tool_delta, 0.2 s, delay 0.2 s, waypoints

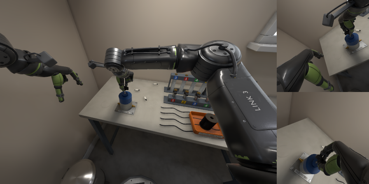R -82 318 417, 1 100 0, 12 0 99, 14, tips 15 30 123, 24 59 125, 6 60 125, -10 43 56, -22 42 51. L -288 250 309, -1 100 0, -13 -1 -99, 96, tips 15 11 123, 24 -101 126, 6 -105 126, -10 -40 66, -21 -39 59. Base. Head -6 40. Camera 1336, 0 65 76, 100 0 0

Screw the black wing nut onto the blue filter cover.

R500499500500500500486t499511497i499494498m500493497r501499500l501499500 L499500499500500499500t500501500i500498499m500499500r500500500l500500499 B500500500
